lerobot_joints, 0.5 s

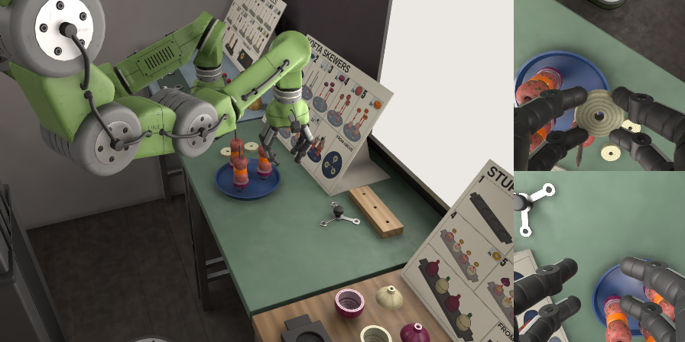R joints -27 11 46 44 136 126 -4, 526 28 154, 0 0 -100, -97 23 0, 34, tips 18 -25 146, 18 25 147, -18 25 146, -18 -25 147. L joints -2 -30 58 83 123 144 60, 407 191 158, 0 1 -100, -43 90 0, 19, tips 19 17 145, 18 -18 145, -18 -16 145, -18 16 145. Torso joints 846. Base. Camera 85 -794 795, 33 73 -59, 91 -41 -1
{"right_j1.pos": -26.8, "right_j2.pos": 11.0, "right_j3.pos": 45.8, "right_j4.pos": 43.7, "right_j5.pos": 135.8, "right_j6.pos": 125.6, "right_j7.pos": -4.4, "right_grip.pos": 27, "right_thumb_x.pos": 18.4, "right_thumb_y.pos": -25.0, "right_thumb_z.pos": 146.3, "right_index_x.pos": 18.4, "right_index_y.pos": 24.9, "right_index_z.pos": 146.5, "right_middle_x.pos": -18.4, "right_middle_y.pos": 25.2, "right_middle_z.pos": 146.5, "right_ring_x.pos": -18.4, "right_ring_y.pos": -24.8, "right_ring_z.pos": 146.8, "left_j1.pos": -1.7, "left_j2.pos": -29.7, "left_j3.pos": 57.7, "left_j4.pos": 83.1, "left_j5.pos": 122.6, "left_j6.pos": 143.9, "left_j7.pos": 60.3, "left_grip.pos": 15, "left_thumb_x.pos": 19.0, "left_thumb_y.pos": 17.1, "left_thumb_z.pos": 145.5, "left_index_x.pos": 18.4, "left_index_y.pos": -17.6, "left_index_z.pos": 145.5, "left_middle_x.pos": -18.4, "left_middle_y.pos": -16.5, "left_middle_z.pos": 145.3, "left_ring_x.pos": -18.4, "left_ring_y.pos": 16.4, "left_ring_z.pos": 145.3, "t1.pos": 845.6, "forward.pos": 0.0, "left.pos": 0.0, "turn_left.pos": 0.0}

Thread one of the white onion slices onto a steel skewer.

{"right_j1.pos": -22.2, "right_j2.pos": 13.2, "right_j3.pos": 44.5, "right_j4.pos": 37.5, "right_j5.pos": 140.7, "right_j6.pos": 116.8, "right_j7.pos": -42.9, "right_grip.pos": 27, "right_thumb_x.pos": 18.4, "right_thumb_y.pos": -24.7, "right_thumb_z.pos": 146.6, "right_index_x.pos": 18.4, "right_index_y.pos": 25.2, "right_index_z.pos": 146.6, "right_middle_x.pos": -18.4, "right_middle_y.pos": 24.8, "right_middle_z.pos": 146.8, "right_ring_x.pos": -18.4, "right_ring_y.pos": -24.7, "right_ring_z.pos": 146.9, "left_j1.pos": -11.4, "left_j2.pos": -18.4, "left_j3.pos": 56.6, "left_j4.pos": 74.6, "left_j5.pos": 119.6, "left_j6.pos": 148.6, "left_j7.pos": 66.5, "left_grip.pos": 3, "left_thumb_x.pos": 18.5, "left_thumb_y.pos": 10.7, "left_thumb_z.pos": 143.6, "left_index_x.pos": 18.4, "left_index_y.pos": -6.5, "left_index_z.pos": 141.8, "left_middle_x.pos": -18.4, "left_middle_y.pos": -7.6, "left_middle_z.pos": 142.5, "left_ring_x.pos": -18.4, "left_ring_y.pos": 7.2, "left_ring_z.pos": 142.5, "t1.pos": 845.7, "forward.pos": 0.0, "left.pos": 0.0, "turn_left.pos": 0.0}
